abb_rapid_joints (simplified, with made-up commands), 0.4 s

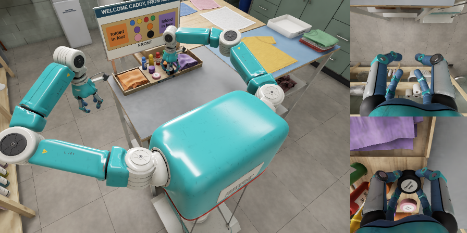R joints 104 37 -93 61 110 -83 -93, 593 -153 33, 1 1 -100, -71 71 0, 42, tips 0 -26 123, 28 0 123, 0 29 123, -27 0 123. L joints 90 78 -55 107 -70 107 -82, 421 317 158, -1 -1 -100, -72 -70 1, 40, tips 0 27 123, 27 0 123, 0 -27 123, -27 0 123. Torso joints 325. Base. Camera -200 326 747, 52 -35 -78, -53 -85 2
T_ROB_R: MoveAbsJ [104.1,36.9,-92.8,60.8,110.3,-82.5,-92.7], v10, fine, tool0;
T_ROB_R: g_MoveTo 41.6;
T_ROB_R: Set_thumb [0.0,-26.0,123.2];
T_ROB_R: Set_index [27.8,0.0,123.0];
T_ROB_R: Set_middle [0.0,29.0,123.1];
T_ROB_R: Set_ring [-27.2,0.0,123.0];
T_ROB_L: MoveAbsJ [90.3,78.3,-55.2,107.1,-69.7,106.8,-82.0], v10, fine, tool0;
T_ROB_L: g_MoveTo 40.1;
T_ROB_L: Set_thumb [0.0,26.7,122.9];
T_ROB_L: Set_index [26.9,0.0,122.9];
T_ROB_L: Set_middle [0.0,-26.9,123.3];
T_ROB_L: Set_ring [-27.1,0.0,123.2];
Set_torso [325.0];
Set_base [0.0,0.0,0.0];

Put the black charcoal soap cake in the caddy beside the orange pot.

T_ROB_R: MoveAbsJ [103.9,36.8,-92.8,60.8,110.1,-82.4,-92.7], v10, fine, tool0;
T_ROB_R: g_MoveTo 43.2;
T_ROB_R: Set_thumb [0.0,-27.7,123.2];
T_ROB_R: Set_index [29.5,0.0,123.0];
T_ROB_R: Set_middle [0.0,30.6,123.1];
T_ROB_R: Set_ring [-28.8,0.0,123.0];
T_ROB_L: g_MoveTo 40.2;
T_ROB_L: Set_thumb [0.0,27.2,123.1];
T_ROB_L: Set_index [27.5,0.0,123.5];
T_ROB_L: Set_middle [0.0,-26.5,123.2];
T_ROB_L: Set_ring [-27.3,0.0,123.5];
